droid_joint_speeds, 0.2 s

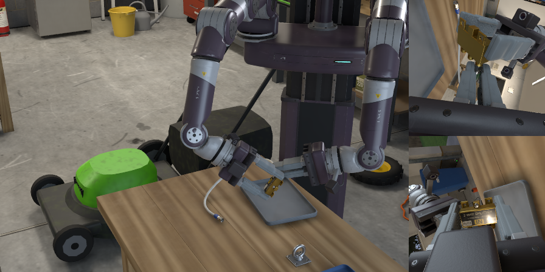R joints 9 81 5 67 -114 -66 110, 523 -72 105, -3 85 -53, 16 -52 -84, 54. L joints -5 73 27 66 -87 -73 -71, 471 -62 118, 3 -96 -28, 9 -27 96, 10. Torso joints 846. Camera 1724 68 818, -87 -22 -43, -24 97 -2

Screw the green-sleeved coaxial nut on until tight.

[0.00, 0.00, 0.00, 0.00, 0.00, 0.00, 0.00, 0.53, -0.19, -0.54, -0.05, 0.43, -0.29, 0.88, 0.62, 1.00, -0.001]
